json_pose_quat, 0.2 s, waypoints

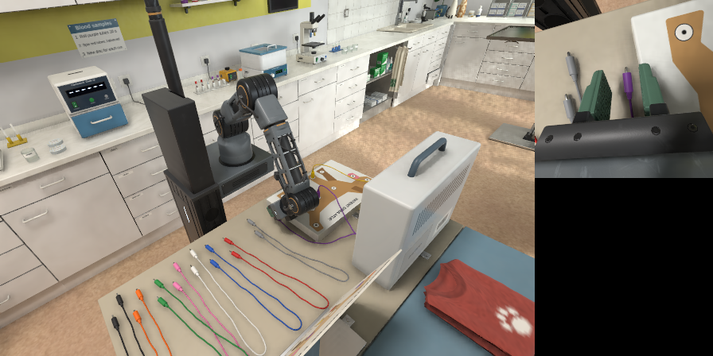R -13 -334 55, 6 74 -67, 100 -7 1, 35. Base. Camera -455 -888 699, 49 65 -58, 76 -65 -8
{"arm": {"position": [-0.013, -0.334, 0.055], "rotation": [0.271, -0.669, -0.624, -0.300], "gripper": 0.035}, "base": [0.000, 0.000, 0.000]}

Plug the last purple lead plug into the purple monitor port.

{"arm": {"position": [-0.015, -0.331, 0.034], "rotation": [0.273, -0.671, -0.622, -0.296], "gripper": 0.019}, "base": [0.000, 0.000, 0.002]}
